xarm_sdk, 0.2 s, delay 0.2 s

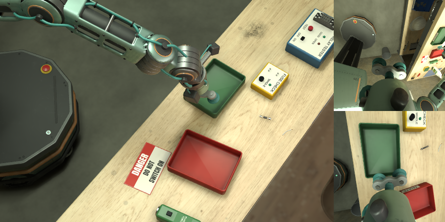R 713 -492 969, 31 7 -95, 81 -55 22, 40. L 470 -19 1195, -11 -36 -92, 49 -83 27, 40. Camera 530 -1222 2211, 5 49 -87, 99 -13 -1
right.set_servo_cartesian([712.7, -491.9, 969.1, 166.8, -12.9, 59.0])
right.set_gripper_position(850)
left.set_servo_cartesian([470.4, -18.9, 1195.4, 163.8, 15.8, 25.8])
left.set_gripper_position(850)

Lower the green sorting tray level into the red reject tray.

right.set_servo_cartesian([719.6, -473.0, 954.8, 168.7, -11.7, 68.0])
left.set_servo_cartesian([470.3, -19.0, 1195.5, 163.8, 15.8, 25.8])
